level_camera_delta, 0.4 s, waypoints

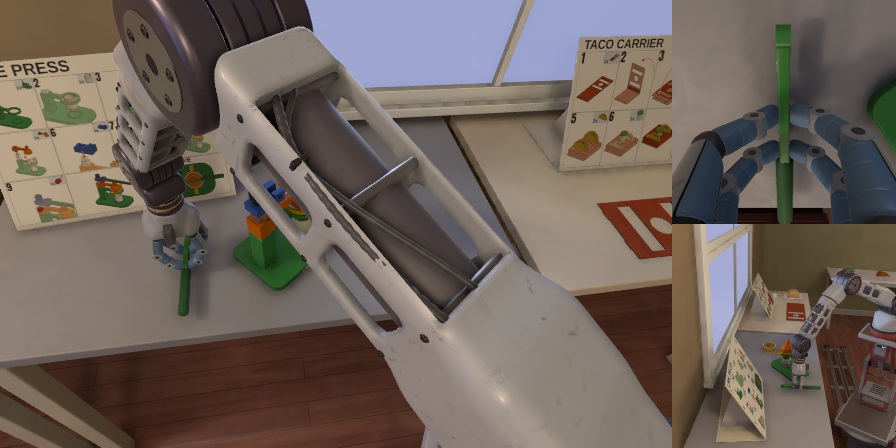R -255 675 473, 0 100 0, 98 0 19, 4, tips 18 -9 146, 18 10 146, -18 10 146, -18 -10 146. Base. Camera 1565, 5 76 64, 100 -6 0

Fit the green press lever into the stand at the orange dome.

R516399499500478500496t500522487i500468480m500466478r500533479 B500500501
